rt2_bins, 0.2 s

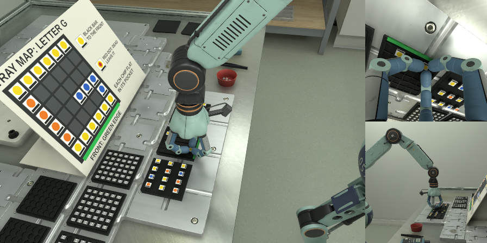R 510 -57 6, 0 -1 -100, 27 96 -1, 9, tips 0 -12 133, 11 6 133, -11 6 133. Base. Camera 508 445 606, 3 -71 -70, -100 1 -5

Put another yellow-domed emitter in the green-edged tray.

0 128 128 128 128 128 128 240 128 125 130 132 130 130 124 130 130 128 128 128
